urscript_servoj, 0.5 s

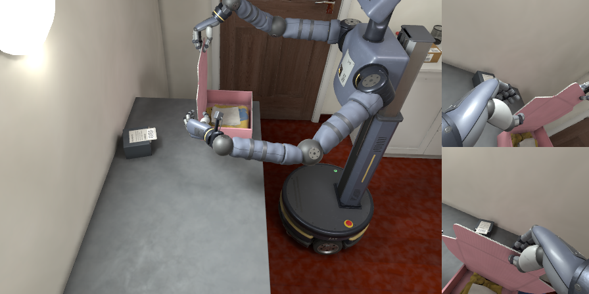R joints 87 11 -46 61 50 -81 42, 725 -41 1160, 7 34 -94, 100 1 7, 0, tips 15 37 124, 21 51 125, 4 51 125, -13 51 122, -28 50 109. L joints 54 35 -25 54 112 -59 12, 715 243 1038, 0 -98 -21, -100 0 0, 30, tips 15 -25 124, 21 -70 126, 4 -69 126, -12 -70 122, -28 -71 109. Torso joints 664. Base. Camera 581 1270 1879, 3 -71 -70, -100 -5 1
servoj([1.5126, 0.1914, -0.7965, 1.0623, 0.8747, -1.4194, 0.7377]) # right
rq_move(255) # right
set_thumb([0.015, 0.037, 0.124]) # right
set_index([0.021, 0.051, 0.125]) # right
set_middle([0.004, 0.051, 0.125]) # right
set_ring([-0.013, 0.051, 0.122]) # right
set_little([-0.028, 0.050, 0.109]) # right
servoj([0.9425, 0.6045, -0.4298, 0.9423, 1.9625, -1.0317, 0.2120]) # left
rq_move(176) # left
set_thumb([0.015, -0.025, 0.124]) # left
set_index([0.021, -0.070, 0.126]) # left
set_middle([0.004, -0.069, 0.126]) # left
set_ring([-0.012, -0.070, 0.122]) # left
set_little([-0.028, -0.071, 0.109]) # left
set_torso([0.664])
set_base([0.000, 0.000, 0.0000])

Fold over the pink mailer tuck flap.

servoj([1.4364, 0.2751, -0.8309, 1.2862, 0.7841, -1.3239, 0.8279]) # right
set_thumb([0.016, 0.048, 0.120]) # right
set_index([0.020, 0.046, 0.123]) # right
set_middle([0.004, 0.050, 0.124]) # right
set_ring([-0.013, 0.048, 0.121]) # right
set_little([-0.027, 0.049, 0.109]) # right
set_base([0.000, 0.000, 0.0003])
